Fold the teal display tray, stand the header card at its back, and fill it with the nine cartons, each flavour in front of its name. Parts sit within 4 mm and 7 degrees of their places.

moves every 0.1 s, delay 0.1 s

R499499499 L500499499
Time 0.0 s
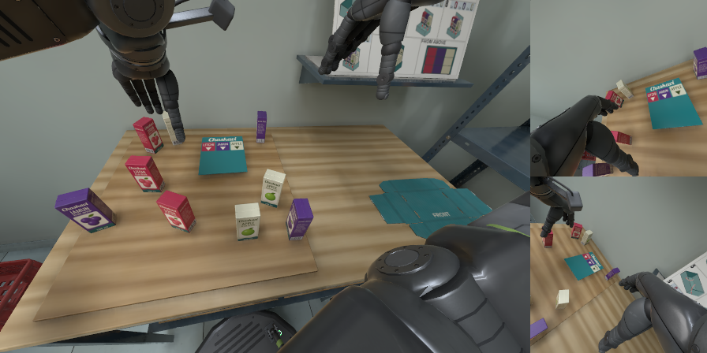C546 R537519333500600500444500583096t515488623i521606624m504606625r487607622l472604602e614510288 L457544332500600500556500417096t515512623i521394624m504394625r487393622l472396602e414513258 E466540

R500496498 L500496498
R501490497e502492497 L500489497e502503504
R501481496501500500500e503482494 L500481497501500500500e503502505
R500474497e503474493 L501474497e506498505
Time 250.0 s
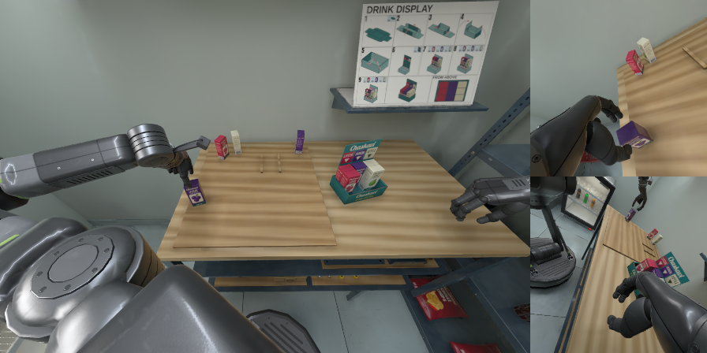C544 R633598316501600500406501533031t515524624i524570626m507570626r490540566l478539560e615556249 L436598354500600500531499405048t515485624i523422625m506422625r490459566l478461560e377546287 E535543

L500511499t500496500i500505500m500505500
Li500505500m500505500
Lt500496500i500505500m500505500
Lt500496500i500505500m500505500
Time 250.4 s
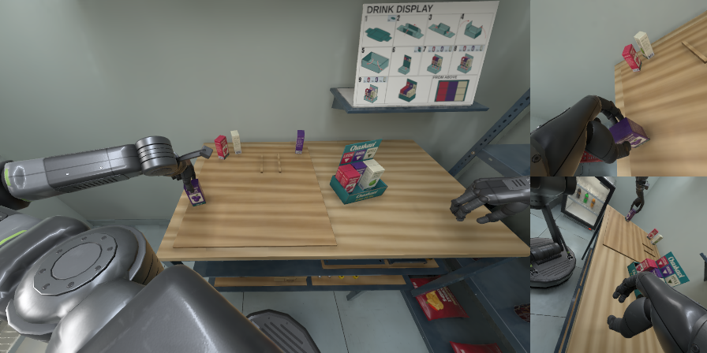C544 R633598316501600500406501533031t515524624i524570626m507570626r490540566l478539560e615556249 L436604354501600500531500405038t515480624i523428625m506428625r490459566l478461560e377546287 E535543

Li500505500m500505500
Lt500496500i500506500m500505500
Lt500501500i500501500m500505500
Lt500495499i500502499m500502499
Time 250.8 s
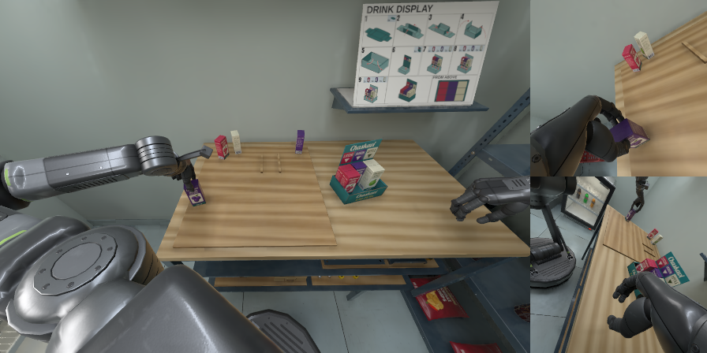C544 R633598316501600500406501533031t515524624i524570626m507570626r490540566l478539560e615556249 L436604354501600500531500405030t515478624i524433626m506433626r490459566l478461560e377546287 E535543

Lt500489498i500504498m500503498r500500498l501499498
Lt501483496i499506498m500504497r500500497
Lt501485497m500505498l501500497
L501493499i499508499m500507498r500500497l501500497
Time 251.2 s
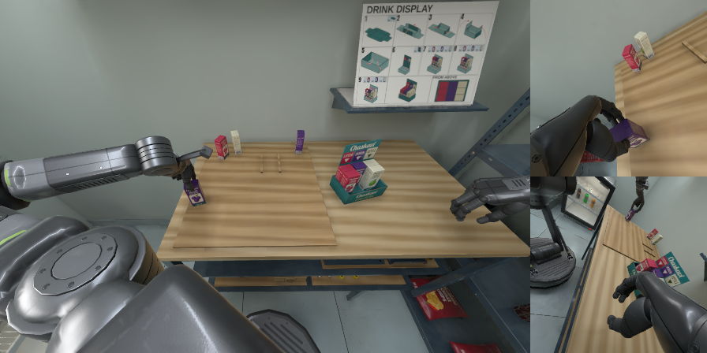C544 R633598316501600500406501533031t515524624i524570626m507570626r490540566l478539560e615556249 L436604354501600500531500405028t515476624i524434625m506433625r490459564l479460558e377546287 E535543

L502484500i499508498r500500497
L511476505501500501500l500500498
L525473513r500500497l500500498
L539477519502500501500
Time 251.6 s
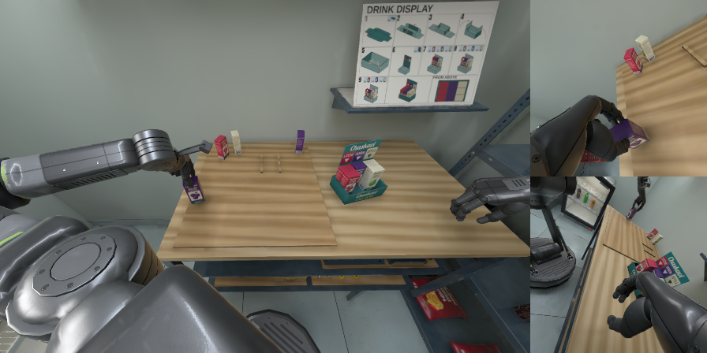C544 R633598316501600500406501533031t515524624i524570626m507570626r490540566l478539560e616556250 L437599355500600500531500405028t515476624i524434625m506434625r490460561l479460555e378546289 E535543

L549484520502501501500r500499497l500499498
L555489516502501501500
L558491511502500501500
L559493503503500500500r500499498l500499498
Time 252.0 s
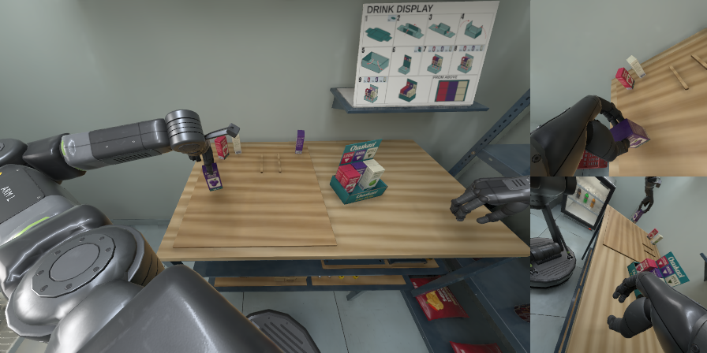C544 R633598316501600500406501533031t515524624i524570626m507570626r490540566l478539560e615556249 L455592363499600502531503405028t515476624i523434625m506434625r490459558l479460553e389549312 E535543

L559494496503501500500e552503549
L558495490
L557494488502501501500r499498499
L558495486502501501500e563492533
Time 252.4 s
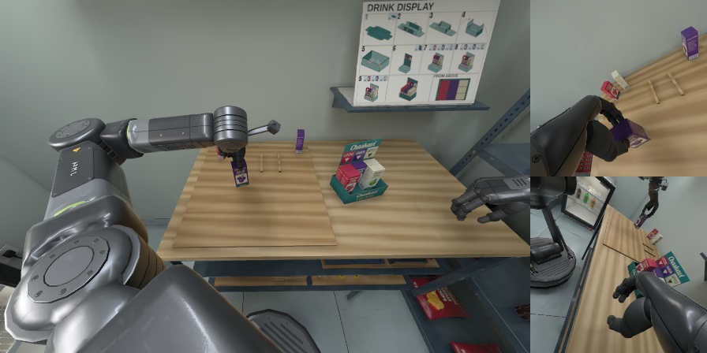C544 R633598316501600500406501533031t515524624i524570626m507570626r490540566l478539560e615556249 L477590363499600505530506405028t515476624i523434625m506434625r490458556l478459551e409550332 E535543

L557496485502500500500e563481526
L557495485503500500500e564472520
L556497485e564471514
L557495485502501500500e564466506
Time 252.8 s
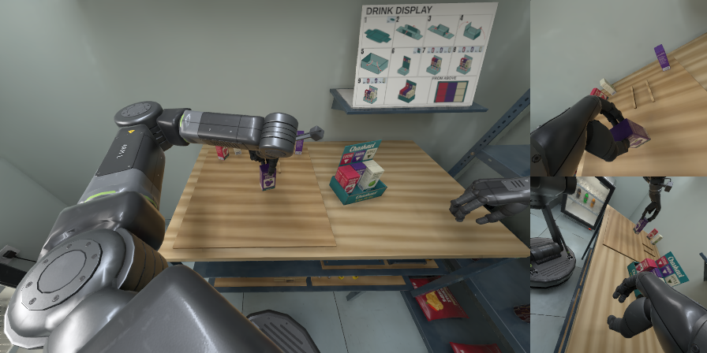C544 R633599316501600500406501533031t515524624i524570626m507570626r490540566l478539560e615557249 L501590358498600508530508405028t515476624i523434625m506434625r490457556l478459551e435545344 E535543

L556495485502501500500e564466499
L556494485502501500500e564465492
L556496485502501501500e565466485
L557495486503501500500e562472481
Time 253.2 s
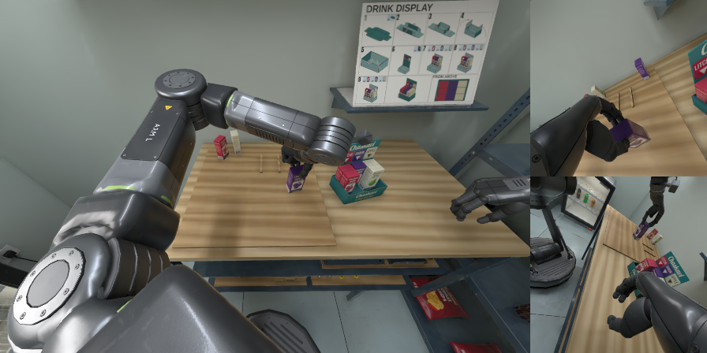C544 R633598316501600500406501533031t515524624i524570626m507570626r490540566l478539560e615556249 L527588352497599511529512405028t515476624i523434625m506434625r490457556l478459551e461530345 E535543

L557495486503501500500e559487480
L555495487502501500500e554498480
L556496487502501500500
L556496491
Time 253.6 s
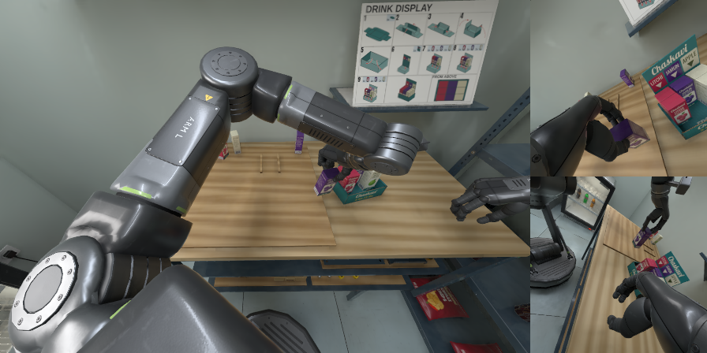C544 R633599316501600500406500533031t515524624i524570626m507570626r490540566l478539560e615556249 L551586347495599515528516405028t515476624i523434625m506434625r490457556l478459551e486523337 E535543

L556496496502501500500
L555497503503501500500e546522473
L552498508503501500500e543532473
Re499500502 L544502513503501500500e537536474
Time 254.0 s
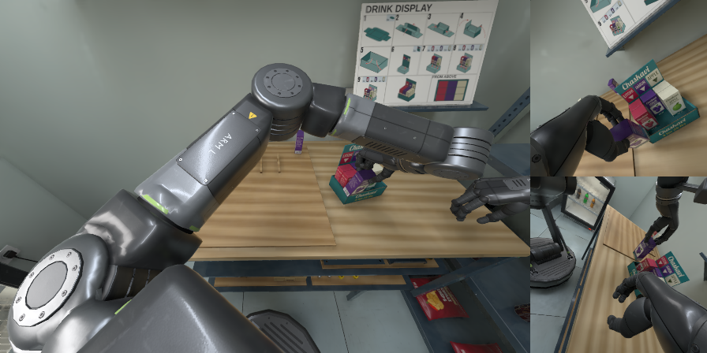C544 R633599316500600500406500533031t515524624i524570626m507570626r490540566l478539560e615556249 L575585345495598518527519405028t515476624i523434625m506434625r490457556l478459551e507529326 E535543

L533506516e530534476
L521507516502501499500e522526481
L510508513e513519488
L504506508502500499500
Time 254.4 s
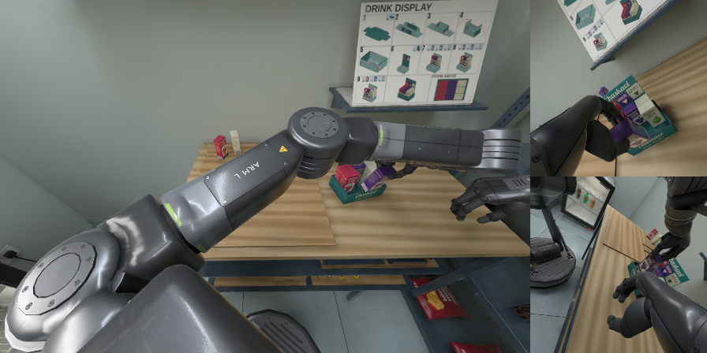C544 R633599316500600500406500533031t515524624i524570626m507570626r490540566l478539560e614556249 L590588350494598520526521406028t515476624i523434625m506434625r490457556l478459551e519542316 E535543

Lt502486497
L498499501
hold
hold
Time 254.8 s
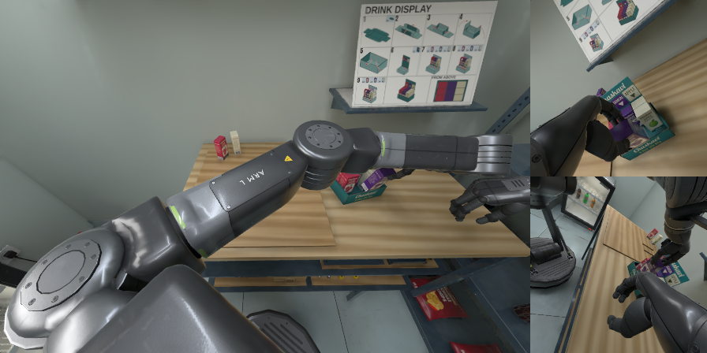C544 R633599316500600500406500533031t515524624i524570626m507570626r490540566l478539560e614556249 L592590353495598521526522406028t516476624i523434625m506434625r490457556l478459551e521545314 E535543

hold
hold
L496499500
hold
hold
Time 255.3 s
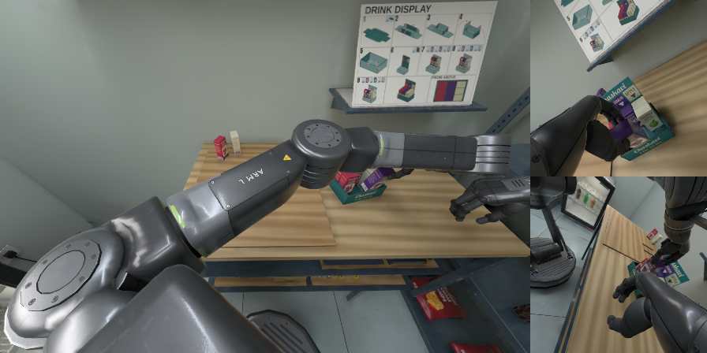C544 R633599316500600500406500533031t515524624i524570626m507570626r490540566l478539560e614556249 L591590353495598521526522406028t516476624i523434625m506434625r490457556l478459551e520545315 E535543

L498498500
hold
hold
L496501504500500501500
L495503509
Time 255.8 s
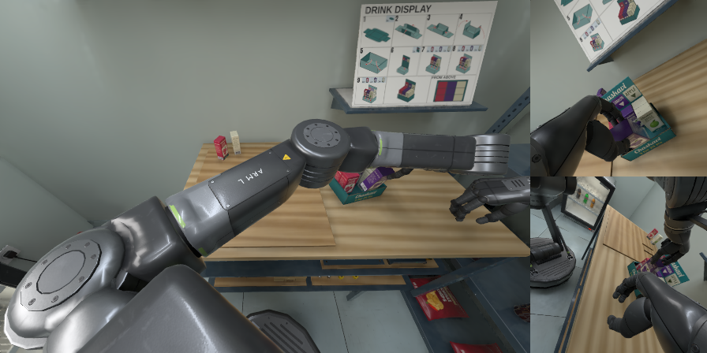C544 R633599316500600500406500533031t515524624i524570626m507570626r490540566l478539560e614556249 L591590353495598521526522406028t516476624i523434625m506434625r490457556l478459551e520545315 E535543

L494504511
L494504511499500500500
L494505511
L495505511500500500500
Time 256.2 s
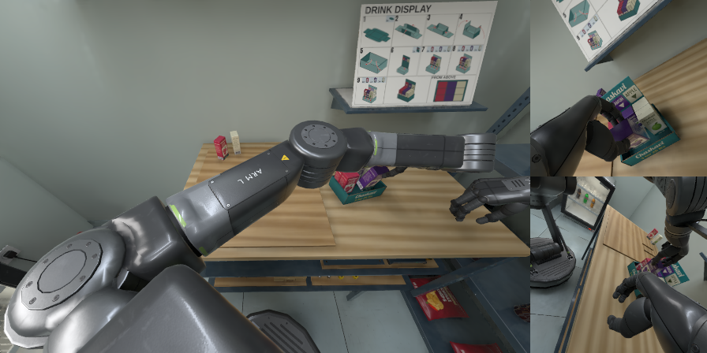C544 R633599316500600500406500533031t515524624i524570626m507570626r490540566l478539560e614556249 L590592357493598521526522406028t516476624i523434625m506434625r490457556l478459551e519546316 E535543

L495506511
L495507511
L495512508e501514501
L497517504
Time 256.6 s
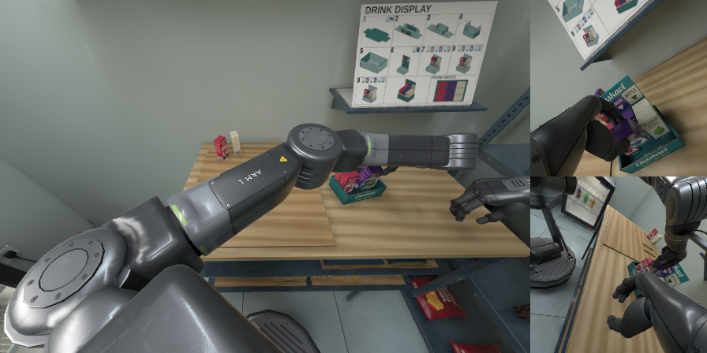C544 R633599316500600500406500533031t515524624i524570626m507570626r490540566l478539560e615556249 L588595361493598520526521406028t516476624i523434625m506434625r490457556l478459551e519548317 E535543

L497521502
L498519501i500506499
L498514500
L498507500
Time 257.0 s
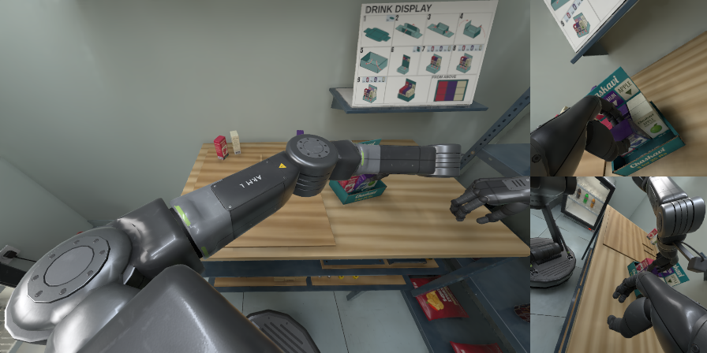C544 R633599316500600500406500533031t515524624i524570626m507570626r490540566l478539560e615556249 L588604364493598520526521406028t516476624i524434625m506434625r490457556l478459551e519554317 E535543

L498502500
hold
hold
hold
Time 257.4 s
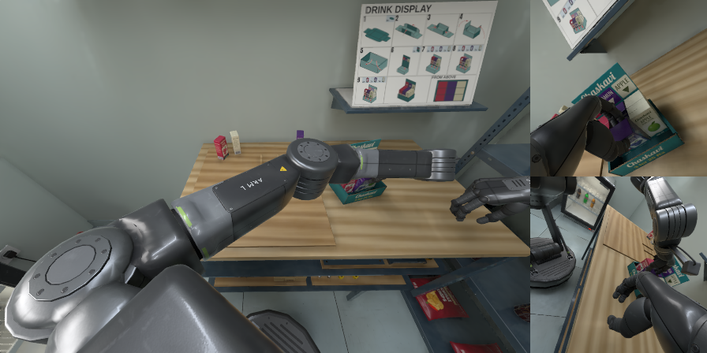C544 R633599316501600500406500533031t515524624i524570626m507570626r490540566l478539560e615556249 L588606364493598521526522406028t516476624i524434626m506434625r490457556l478459551e519555317 E535543

Lt500489498i499505499m500505498
L498499499t500496499i500502499m500502499
Lt500501500i500499500m500499500
L498498500t500501500i500499500m500499500
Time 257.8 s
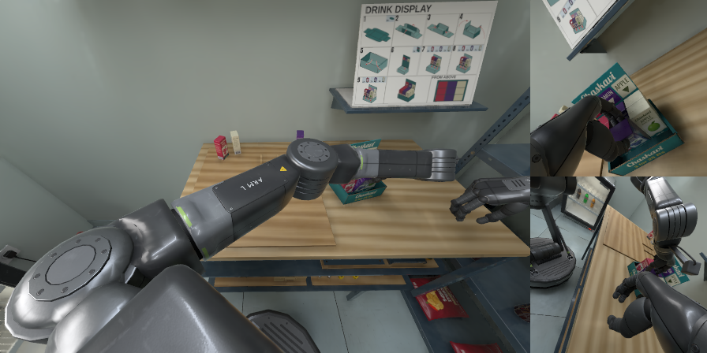C544 R633599316500600500406500533031t515524624i524570626m507570626r490540566l478539560e615556249 L588606364493598521526522406029t516477624i524433626m506433625r490457556l478459551e519555317 E535543

L498497500t501502500i500498500m500498500
L498495500t501502500i500497500m500498500
L498494499t501503500i500497500m500497500
L498492499t500501500i500496500m500496500r500501502l500501501
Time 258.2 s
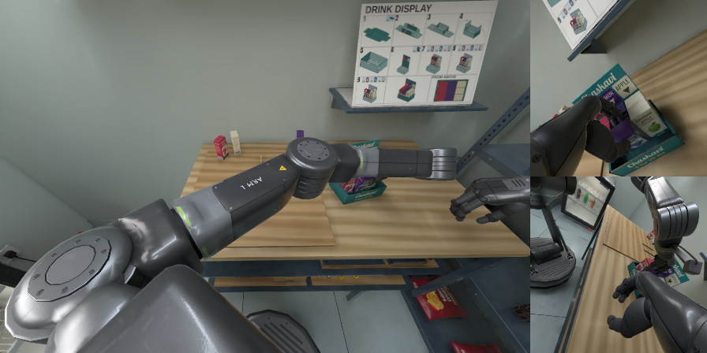C544 R633599316500600500406500533031t515524624i524570626m507570626r490540566l478539560e615556249 L588605364493598521526522406034t516479624i524430626m506431625r490457556l478459551e519555317 E535543

L498491499
L498489500t499499500r500500503l501502502
L498485500r500500503l501502502
L498483500r500500504l501501505
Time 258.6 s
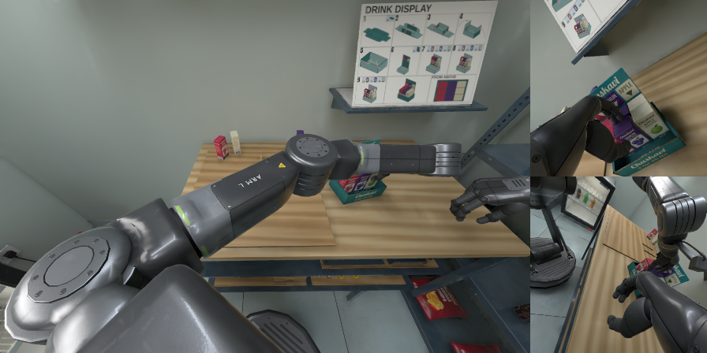C544 R633599316500600500406500533031t515524624i524570626m507570626r490540566l478539560e615556249 L588601364493598521526522406038t516480624i524427626m506427625r490457558l478460552e518553318 E535543

L498487499r500502505
Lr500502504
Lr500502503l500500502
Lr500500502l500500502
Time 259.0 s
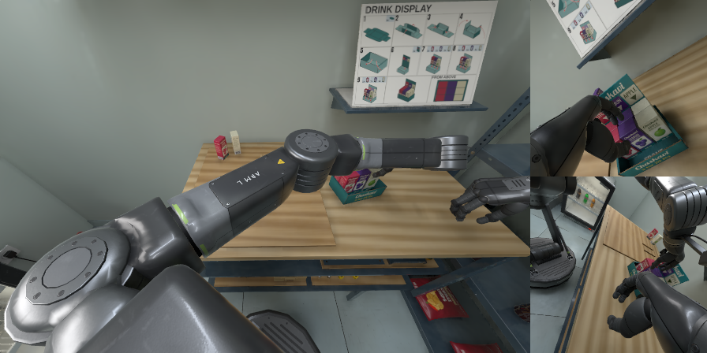C544 R633599316500600500406500533031t515524624i524570626m507570626r490540566l478539560e615556249 L588597364493598521526522406037t516479624i524427626m506427625r490460564l478461557e518551318 E535543

Lr500500502
L495495496t499505500i499495500m500495500l501500502
L488489489499500500500t499511500i499489500m500489500
L476485484t500516500i500484500m500484500e477489524
L462486481498499499500i500488500e467489532
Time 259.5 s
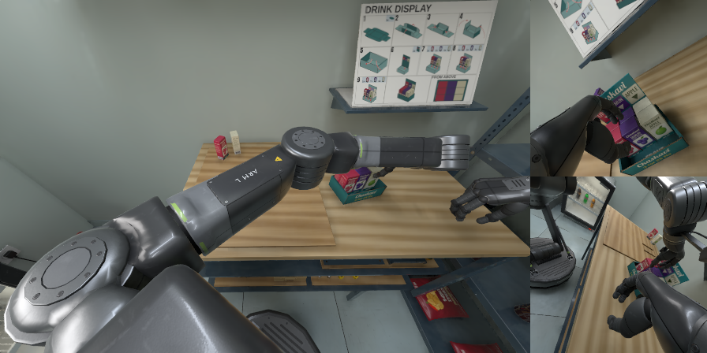C544 R633599316500600500406500533031t515524624i524570626m507570626r490540566l478539560e614556249 L586596362493598520526521406046t515483624i524422626m506423626r490459566l479461559e516550321 E535543

L450489485497499499500e459487535
L444491495e452479533
L443495507497499500500t500501500e451477528
L445497519497499500500e451476523
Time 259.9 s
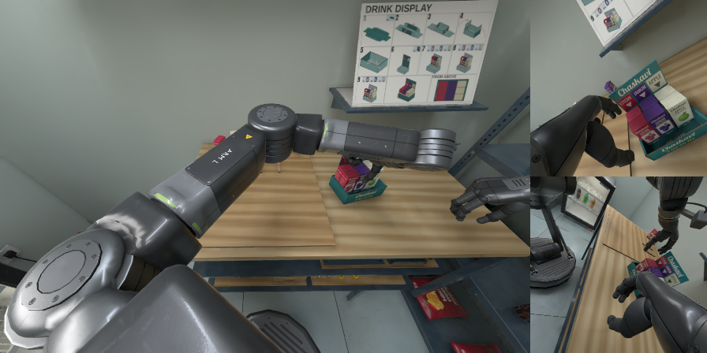C544 R633599316500600500406500533031t515524624i524570626m507570626r490540566l478539560e615556249 L571591356495598518526519405070t515495624i524411626m506411625r490459566l479461560e499543334 E535543

L448498527496499500500e450481520
L450498532
L451498534497499500500
L453498535
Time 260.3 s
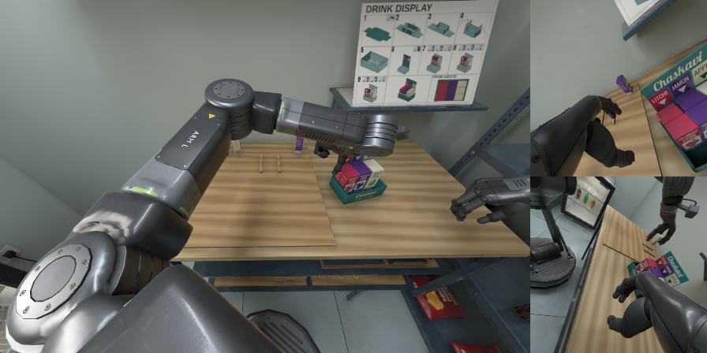C544 R633598316500600500406500533031t515524624i524570626m507570626r490540566l478539560e615556249 L547590366496599515527515405071t515496624i524411626m506411625r490459566l479461560e478536343 E535543

L454497536498500499500e453500507
L454497536498500499500e456500504
L454498535498499499500e457499501
L454499535498499500500e459502499
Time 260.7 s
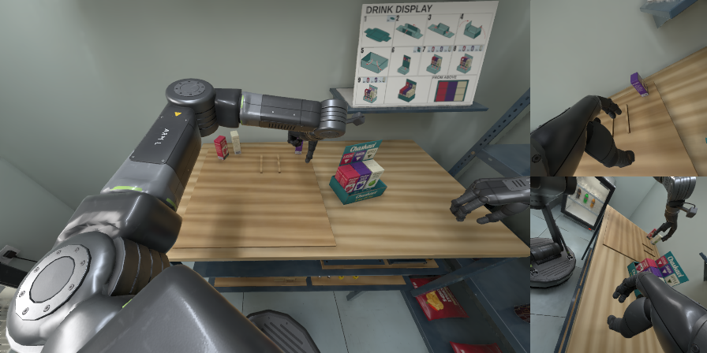C544 R633599316501600500406500533031t515524624i524570626m507570626r490540566l478539560e615556249 L529590381497599511528512405071t515496624i524411626m506411625r490459566l479461560e458536346 E535543

L454497536498499500500e462508499
L455498535498500500500e466510497
L455498535498500499500e468504495
L455499534
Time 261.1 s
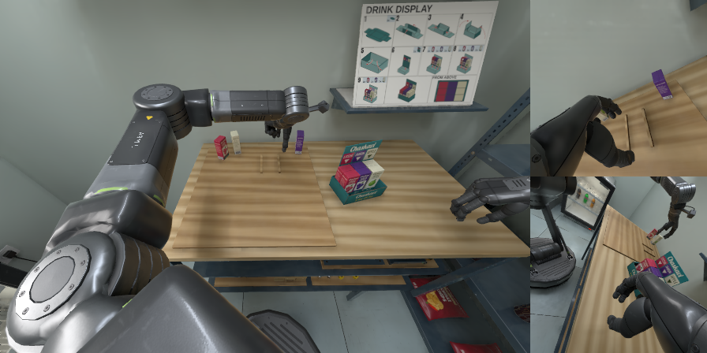C544 R633598316501600500406501533031t515524624i524570626m507570626r490540566l478539560e615556249 L510589396497600508529508405071t515496624i524411626m506411625r490459566l479461560e442539345 E535543

L455496536499499499500
L456498535498499499500
L456498535
L455498535499500499500e486503496
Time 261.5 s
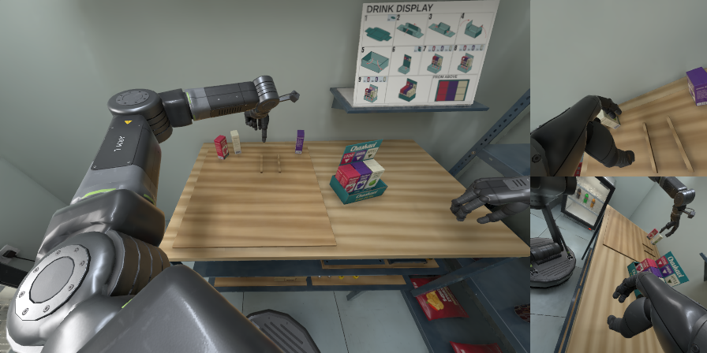C544 R633598316501600500406501533031t515524624i524570626m507570626r490540566l478539560e615556249 L492589411498600504529505405071t515496624i524411626m506411625r490459566l479461560e431540343 E535543

L456499534499500499500e491502498
L458500532499499499500e496502500
L463504528499499500500e500505500
L470506523499499500500e502504500
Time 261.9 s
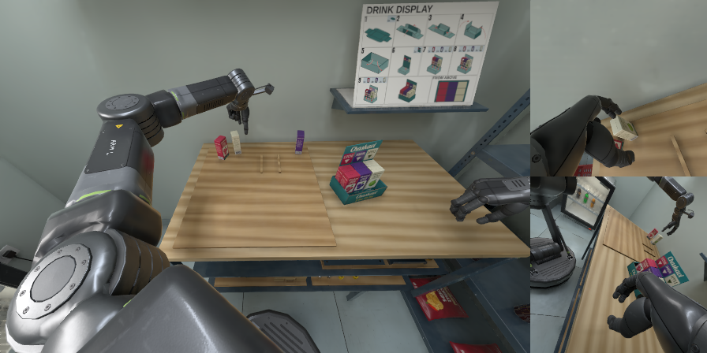C544 R633599316501600500406501533031t515524624i524570626m507570626r490540566l478539560e615556249 L473590425499600502530502405071t515496624i524411626m506411625r490459566l479461560e427542341 E535543

L479507516499500500500
L487508509
L493506504500500500500
hold
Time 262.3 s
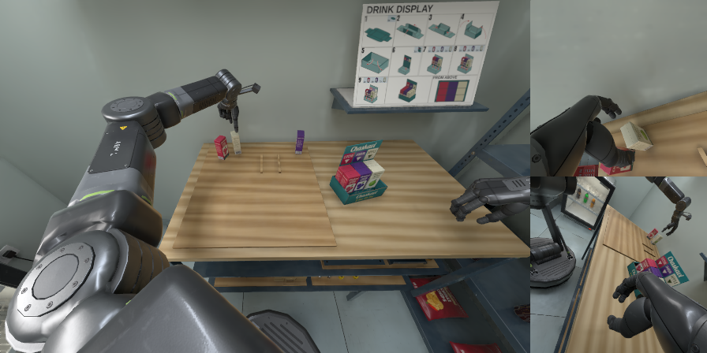C544 R633599316501600500406501533031t515524624i524570626m507570626r490540566l478539560e615556249 L463593433500600500530500405071t515496624i524411626m506411625r490459566l479461560e428544342 E535543

L500499499
hold
hold
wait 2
L501498498
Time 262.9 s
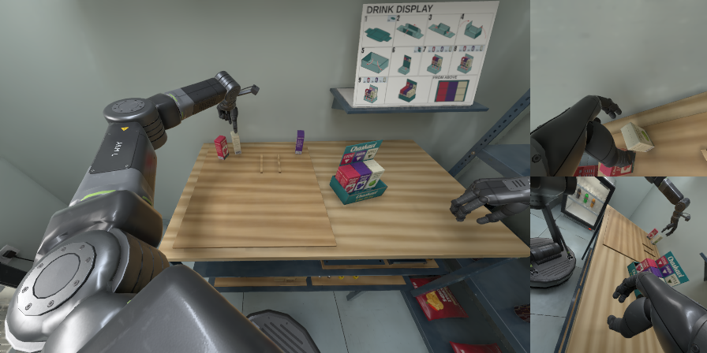C544 R633599316501600500406501533031t515524624i524570626m507570626r490540566l478539560e615556249 L463594434500600500530500405071t515496624i524411626m506411625r490459566l479461560e428544342 E535543

L502498497
hold
hold
hold
L500510498500499500500t500495500i500504500m500505500
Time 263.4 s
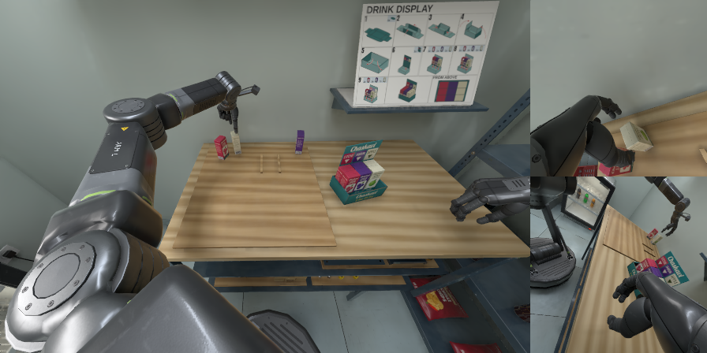C544 R633599316501600500406501533031t515524624i524570626m507570626r490540566l478539560e615556249 L463594433500600500530500405071t515496624i524411626m506411625r490459566l479461560e428544342 E535543

L499522498
L499525498501499500500t500495500m500505500
L500519499t500495500i500504500m500505500
L501510498t500495500i500504500m500505500
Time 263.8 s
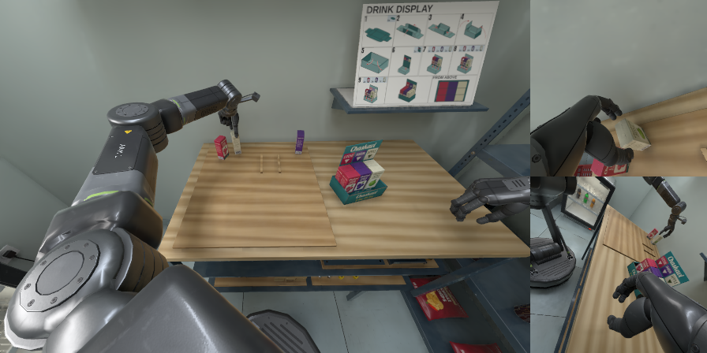C544 R633599316501600500406501533031t515524624i524570626m507570626r490540566l478539560e615556249 L463602433500600500531500405062t515492624i524414626m506415626r490459566l479461560e428547342 E535543

Li500504500m500505500
L500498498500500500500t500496500i500505500m500505500
Lt500496500m500505500
L500498499t500496500i500505500m500505500
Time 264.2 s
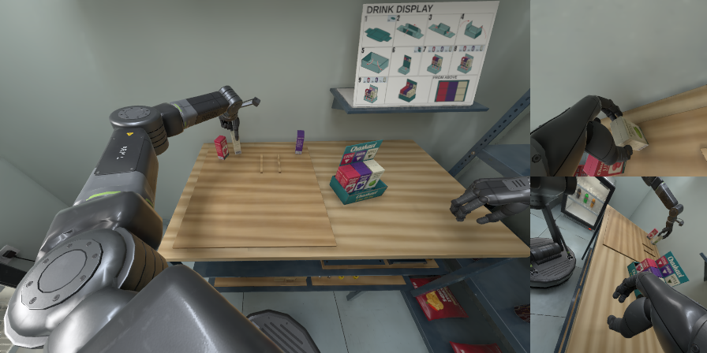C544 R633599316501600500406501533031t515524624i524570626m507570626r490540566l478539560e615556249 L463605433500600500532500405053t515487624i524418626m506420626r490459566l479461560e428548342 E535543

Lt500496500i500505500m500500499
Lt500501500i500506500m500499500
Lt499500500i500501500m500502500
Lt500494499i500503499m500505499r500500499l500500499
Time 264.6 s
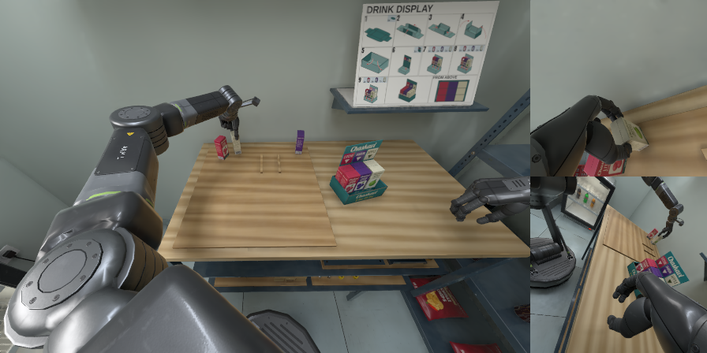C544 R633599316501600500406501533031t515524624i524570626m507570626r490540566l478539560e615556249 L463605433500600500532500405046t515484625i524424626m506423625r490459566l479461560e428548342 E535543

Lt501487498i499505499m500507498r500500497l500500497
Lt501484498i499507499m500507498l501500497
L501493498r500500497
L501484498t501485498i500508499m500508499r500500497l501499497
L508475493500503500500
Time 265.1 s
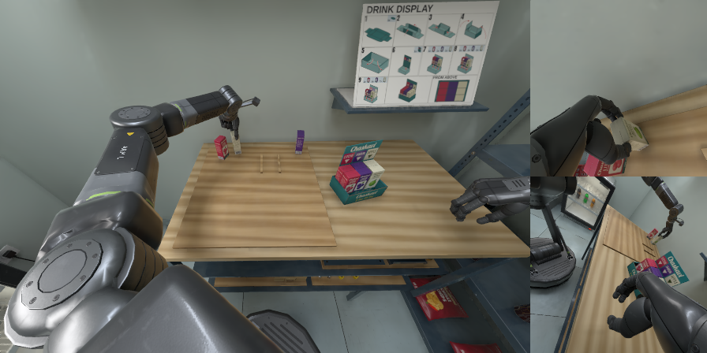C544 R633599316501600500406501533031t515524624i524570626m507570626r490540566l478539560e615556249 L463605433500600500532500405044t515483624i523424625m507425625r490460563l479461557e428548342 E535543

L519471484501509501500m499508498r500500497
L530472476501513502500r500499497l500500498e492487496
L537478470501514503500
L543483467501515502500r500499497l500500498
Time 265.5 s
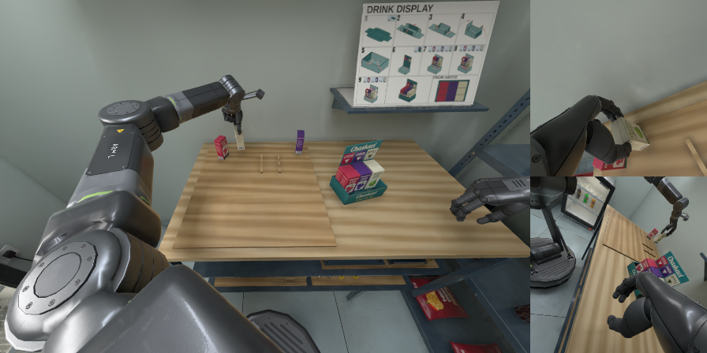C544 R633599316501600500406501533031t515524624i524570626m507570626r490540566l478539560e616556248 L470594428499600501522502402043t515483624i524425626m506425626r490459560l479460554e425544341 E535543

L544486466501514502500
L544487466501514502500
L544488466500514502500r500499499l500499499e509492502
L544488466500514502500e513492504
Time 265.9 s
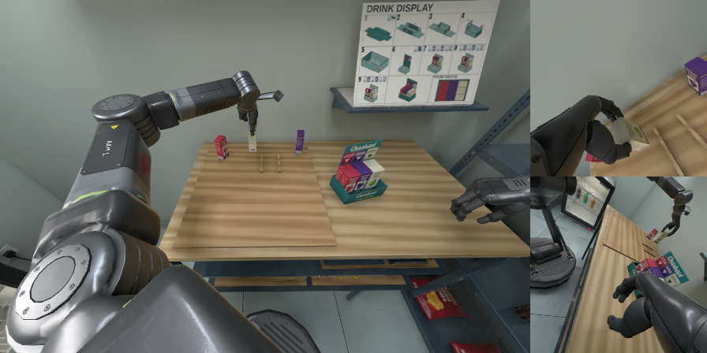C544 R633598316501600500406501533031t515524624i524570626m507570626r490540566l478539560e615556249 L485589416496600503504504400043t515483624i524425626m506425625r490459557l479460552e425542341 E535543

L545488465501514502500e515491504
L545488465501514502500
L544488465501513502500
L544488465500513502500
